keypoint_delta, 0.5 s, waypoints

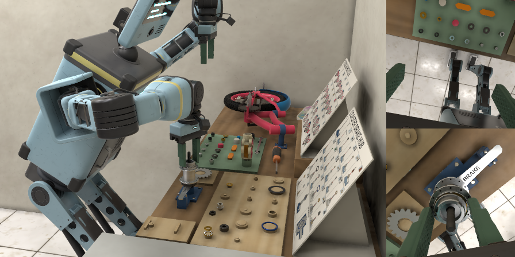R -15 510 1236, 0 100 0, -70 0 -72, 44. L 51 273 1642, 0 100 0, -25 0 -97, 110. Base. Camera 627, 0 32 95, 100 1 0

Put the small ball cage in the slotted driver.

R501459495501500500501500500 B500499501
